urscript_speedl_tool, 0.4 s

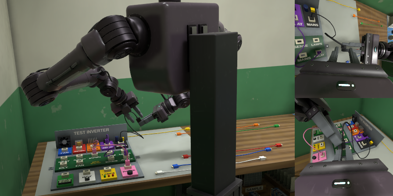R -45 434 1375, -87 50 4, 5 0 100, 11. L -67 403 1361, 46 77 45, 87 -50 -4, 34. Base. Camera 1442, -1 23 97, 100 5 0

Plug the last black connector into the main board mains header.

speedl(in_tool([0.000, -0.001, 0.000, 0.00, 0.00, 0.00]), a=5) # right
rq_move(255) # right
speedl(in_tool([0.009, -0.001, 0.015, -0.01, -0.02, 0.00]), a=5) # left
rq_move(177) # left
set_base([0.000, 0.000, 0.000])
